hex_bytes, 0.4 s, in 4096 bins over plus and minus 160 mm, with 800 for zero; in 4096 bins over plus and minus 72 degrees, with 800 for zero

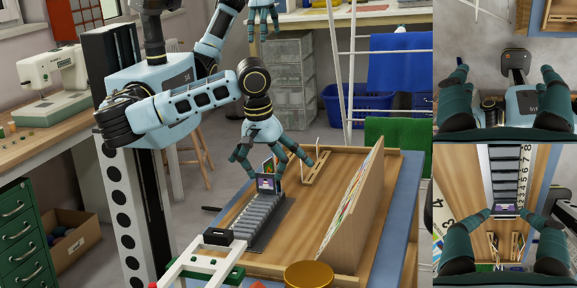R 58 464 1058, 6 99 12, -91 0 42, 42, tips 19 -29 131, 19 29 131, -19 92 115, -19 -92 115. L 115 250 1584, 0 100 0, -41 0 -91, 112, tips 19 66 131, 19 -66 131, -19 -66 131, -19 66 131. Base. Camera 560, -4 35 94, 99 12 0

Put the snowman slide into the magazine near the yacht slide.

82B807864800800800C15800800800800800800800800800800800800800800800800800800000800800800800800800800800800800800800800800800
